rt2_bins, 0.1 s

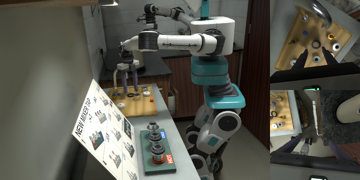R 400 -241 1070, 0 0 -100, 0 -100 0, 128. L 490 128 897, 0 1 -100, -63 -77 0, 64. Base. Camera 188 1274 1367, 22 -90 -37, -98 -20 -9

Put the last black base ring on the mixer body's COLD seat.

0 128 128 128 128 128 128 0 129 124 124 128 128 128 128 128 128 128
